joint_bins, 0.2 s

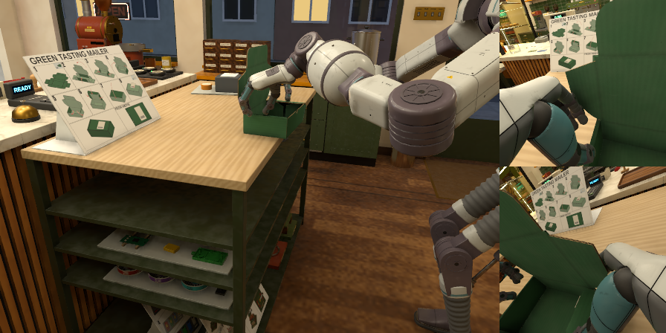R joints 68 39 -40 94 83 -54 42, 780 -68 945, -23 80 -56, 97 17 -15, 81, tips 11 7 152, 30 108 155, 5 110 154. L joints 80 48 -58 115 28 -80 94, 777 173 955, 27 -29 -92, -86 -50 -9, 37, tips 22 -30 154, 30 -87 155, 6 -87 155. Torso joints 447. Base. Camera 469 1294 1240, 26 -88 -39, -96 -29 1

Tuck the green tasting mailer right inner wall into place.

124 132 128 137 111 134 162 147 128 128 128 128 130 128 128 128 128 128 128 128 129 128 128 128 90 128 128 128 128 128 128 128 128 128 128 128 128 128
